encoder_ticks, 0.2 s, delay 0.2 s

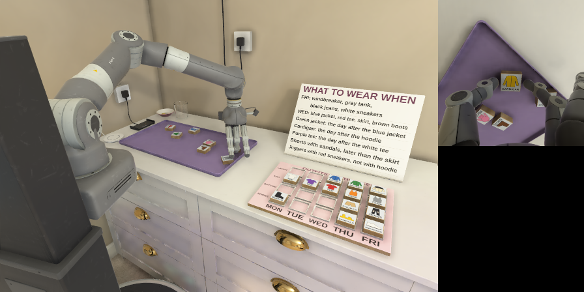R joints -15 69 -67 90 42 81 70, 596 -271 32, -3 -1 -100, -93 -36 3, 52, tips 0 -38 176, 30 125 157, 0 37 179, -30 125 157. Torso joints 732. Base. Camera -382 -500 533, 85 26 -45, 27 -96 -4
1881,2834,1291,3074,2530,2965,2844,52,0,-38,176,30,125,157,0,37,179,-30,125,157,732,0,0,2048

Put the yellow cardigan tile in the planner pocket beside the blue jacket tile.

1881,2836,1292,3075,2532,2963,2844,42,0,-33,176,30,125,157,0,31,179,-30,124,157,732,0,0,2048
